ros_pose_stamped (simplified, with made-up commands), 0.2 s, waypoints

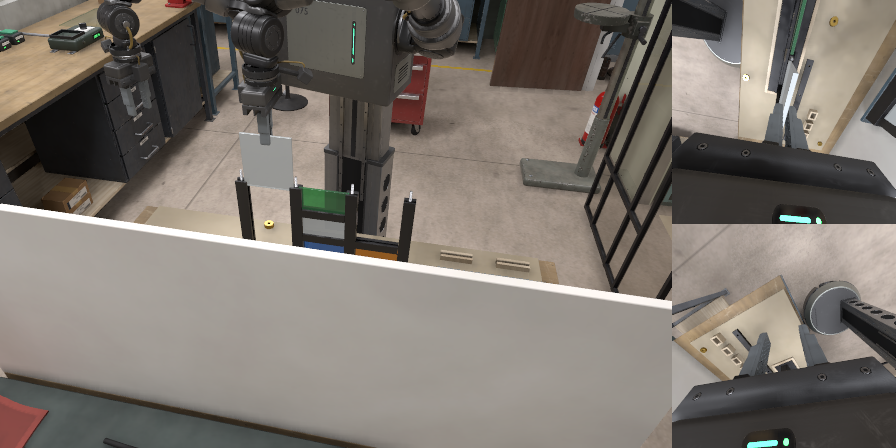R 409 -381 1185, 1 0 -100, -100 1 -1, 41. L 469 35 1231, 0 0 -100, 97 25 0, 6. Base. Camera 1230 564 1722, -71 -34 -62, -44 90 1
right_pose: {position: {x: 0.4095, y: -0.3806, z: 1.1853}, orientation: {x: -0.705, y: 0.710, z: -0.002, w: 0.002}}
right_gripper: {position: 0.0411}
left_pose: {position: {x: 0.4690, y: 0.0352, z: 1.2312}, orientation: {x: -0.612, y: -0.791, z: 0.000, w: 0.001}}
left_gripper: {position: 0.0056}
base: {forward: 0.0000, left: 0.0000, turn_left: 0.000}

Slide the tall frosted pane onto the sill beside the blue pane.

right_pose: {position: {x: 0.4095, y: -0.3802, z: 1.1854}, orientation: {x: -0.705, y: 0.710, z: -0.002, w: 0.002}}
left_pose: {position: {x: 0.4692, y: 0.0350, z: 1.2220}, orientation: {x: -0.612, y: -0.791, z: 0.000, w: 0.001}}
left_gripper: {position: 0.0001}
